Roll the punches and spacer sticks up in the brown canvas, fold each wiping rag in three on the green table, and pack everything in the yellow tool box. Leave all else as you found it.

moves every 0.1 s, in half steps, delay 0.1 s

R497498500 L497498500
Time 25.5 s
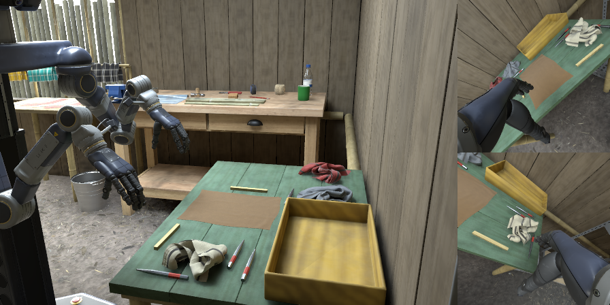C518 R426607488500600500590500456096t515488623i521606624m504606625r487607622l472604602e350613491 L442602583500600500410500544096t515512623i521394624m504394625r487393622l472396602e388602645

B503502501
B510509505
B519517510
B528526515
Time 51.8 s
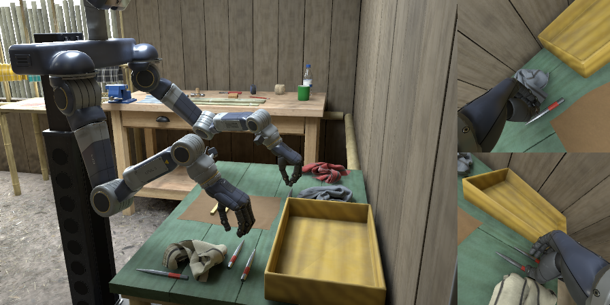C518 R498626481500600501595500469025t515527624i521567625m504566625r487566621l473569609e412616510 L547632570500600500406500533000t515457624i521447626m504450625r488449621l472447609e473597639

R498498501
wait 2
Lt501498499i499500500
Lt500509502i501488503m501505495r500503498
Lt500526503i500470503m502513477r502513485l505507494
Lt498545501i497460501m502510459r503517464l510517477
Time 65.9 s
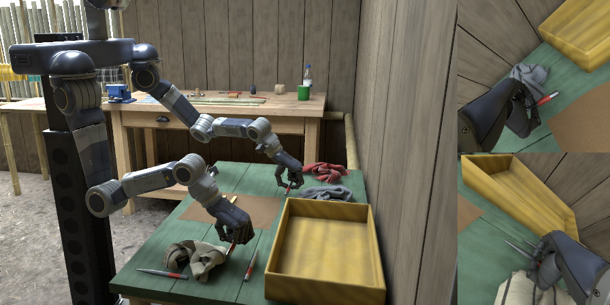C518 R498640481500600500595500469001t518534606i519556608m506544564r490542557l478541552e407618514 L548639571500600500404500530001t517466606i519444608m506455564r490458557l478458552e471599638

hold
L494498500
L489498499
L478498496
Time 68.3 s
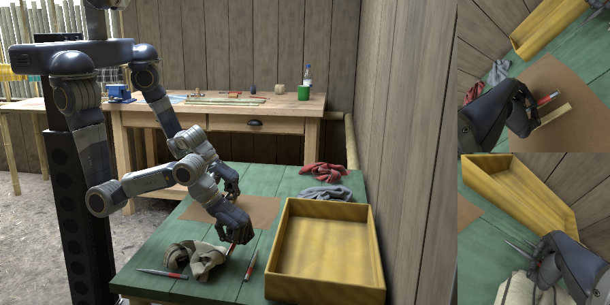C518 R498640481500600500595500469001t518534606i519556608m506544564r490542557l478541552e407618514 L492642556500600500405500531001t517466606i519444608m506455564r490458557l478458552e447615636

L496512501
L498510501
L498508501
hold
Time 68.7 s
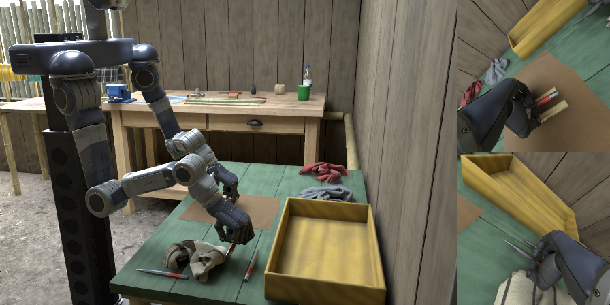C518 R498640481500600500595500469001t518534606i519556608m506544564r490542557l478541552e407618514 L491645555500600500405500531001t517466606i519444608m506455564r490458557l478458552e444616636

L500502503
hold
hold
hold
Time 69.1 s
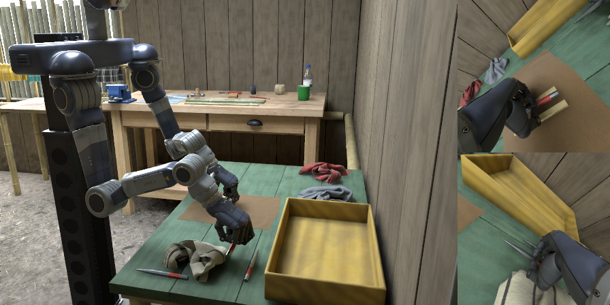C518 R498640481500600500595500469001t518534606i519556608m506544564r490542557l478541552e407618514 L492645555500600500405499531001t517466606i519444608m506455564r490458557l478458552e444616636

Lt500498499i500503499
Lt499500500i500501500
Lt500502500i500499500
Lt500503501i500497499
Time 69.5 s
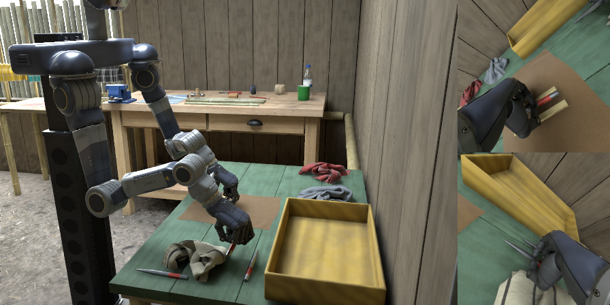C518 R498640481500600500595500469001t518534606i519556608m506544564r490542557l478541552e407618514 L492645555500600500405499531002t517467607i518443609m506455564r490458557l478458552e444616636

Lt501504500i500495499
Lt500504500i499492499m500501505r500500502l501502503
Li499494500m500500506r501503504l500501503
Lt500501500m500500506r500502506
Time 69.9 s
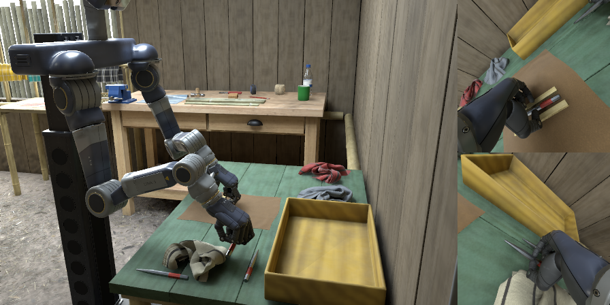C518 R498640481500600500595500469001t518534606i519556608m506544564r490542557l478541552e407618514 L492645555500600500405500531010t517471606i518436608m506456568r490459559l478460554e444616636

Lm500500505l501502503
Lm500501504r500499503l501502503
Lr500500502l501501503
Lm500500502r500500502
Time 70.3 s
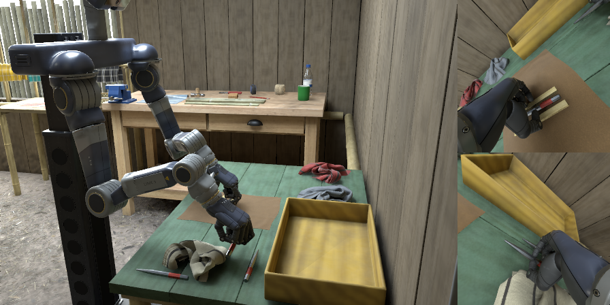C518 R498640481500600500595500469001t518534606i519556608m506544564r490542557l478541552e407618514 L492645555500600500405500531011t517471607i517435608m506457573r490460564l479462558e444616636

hold
Lr500500501l500500501
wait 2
R498496501
R500496503 L498498501
R501492507 L498494501
R501490513 L498490501
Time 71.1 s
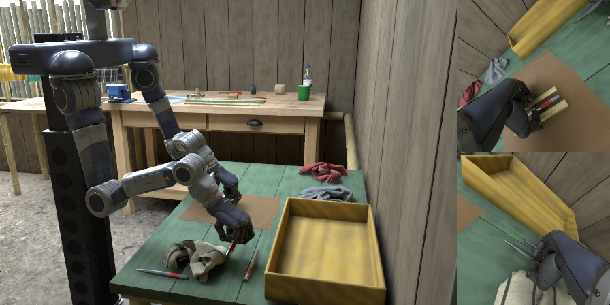C518 R498639481500600500595500469001t518534606i519556608m506544564r490542557l478541552e407618514 L492645555500600500405499531011t517471607i517435608m506456574r490460566l479461559e444616636

R502486517 L498484501
R501486520 L497480503
R503486524 L497476505
R499488530 L496474511
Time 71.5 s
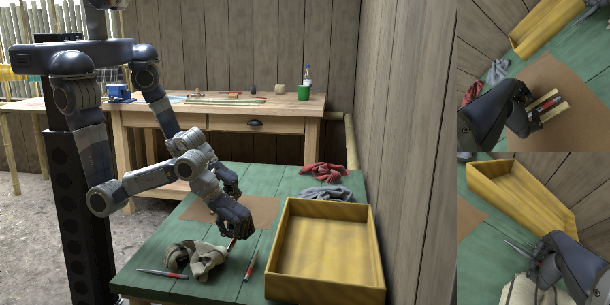C518 R499637484500600500595500469001t518534606i519556608m506544564r490542557l478541552e407618515 L492642556500600500405500531011t517471607i517435608m506456574r490460566l479461559e445616636

R496492541 L496476522
R494494553 L496482535e480504517
R490498565 L494486548e463510522
R487500570 L494488553500498500500
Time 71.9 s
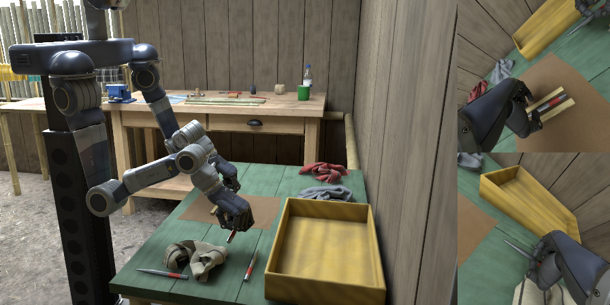C518 R499636493500600500595500469001t518534606i519556608m506544564r490542557l478541552e406619517 L491638560500600500405500531011t517471607i517435608m506456574r490460566l479461559e443616638

R487500570 L492490558
R488500569 L492492558
R487502564 L491494553
R489502560 L494492548
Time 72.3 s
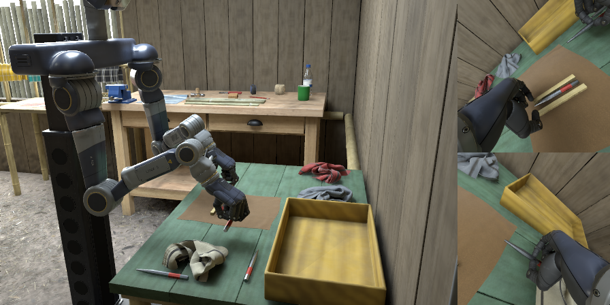C518 R496636508500600500595500469001t518534606i519556608m506544564r490542557l478541552e402620521 L490635572500600500405500530011t517471607i517435608m506456574r490460566l479461559e427620639

R489500560 L495490549502498499500e383492406
R487502564 L493492556502498499500e406484423
R488502569 L489494560e435482450
R488500571 L490492562e458486467
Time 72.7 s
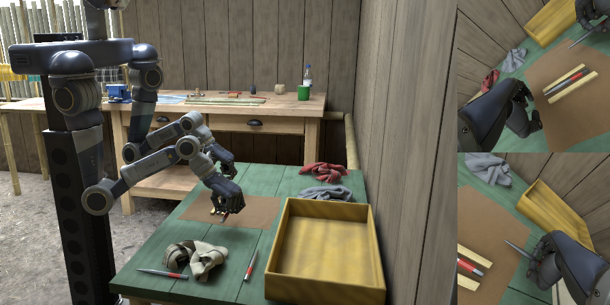C518 R493637523500600500595500469001t518534606i519556608m506544564r490542557l478541552e399620523 L489633585500600500404500529011t517471607i517435608m506456574r490460566l479461559e400618620

R488500571 L493492562500498500500e471488475
R487502570 L493492559e480490480
R487502570 L493490559e488492484
R487502570 L493490559
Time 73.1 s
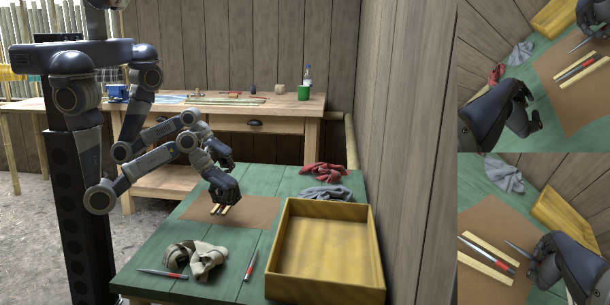C518 R492637537500600500595500469001t518534606i519556608m506544564r490542557l478541552e399620524 L488632596500600500404500529011t517471607i517435608m506456574r490460566l479461559e395616616

R490502565 L492492558500498500500
R489506555 L492492558
R491508542 L492492555
R492512528 L492492549503498500500
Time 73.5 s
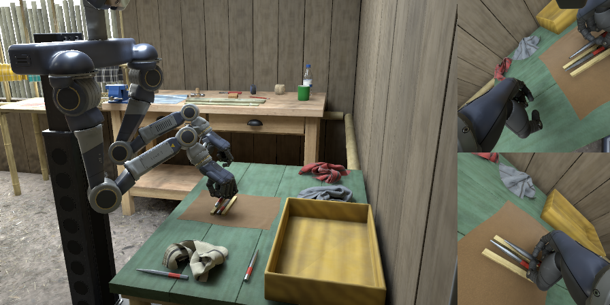C518 R489638551500600500595500469001t518534606i519556608m506544564r490542557l478541552e402620524 L486630609500600499404500528011t517471607i517435608m506456574r490460566l479461559e394615613

R496516517 L494492539
R496516511 L497494527
R497510508 L498498515500500500500
L498500507
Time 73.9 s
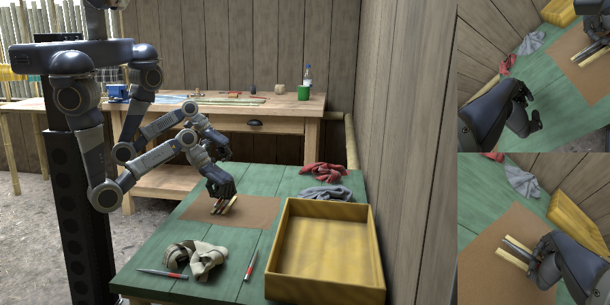C518 R489642555500600500595500469001t518534606i519556608m506544564r490542557l478541552e402620525 L485629617500600501404500527011t517471607i517435608m506456574r490460566l479461559e396615612

R498500501 L497500503
hold
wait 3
R498500501
R498504501499502498500
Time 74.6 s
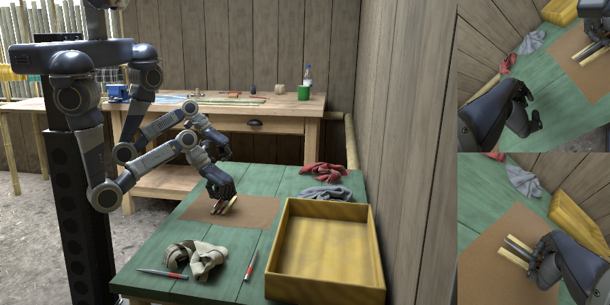C518 R489642556500600500595500469001t518534606i519556608m506544564r490542557l478541552e402620525 L485629618500600500404500527011t517471607i517435608m506456574r490460566l479461559e396615612

R497508500 L498498501
R497510500
R499510498
R499506498
